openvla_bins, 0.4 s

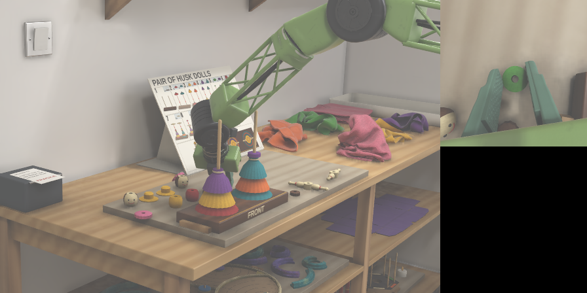R 9 100 1937, 14 64 76, 96 10 -26, 31. Camera 1389, 3 -97 -24

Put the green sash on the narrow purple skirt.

128 92 107 133 125 126 59
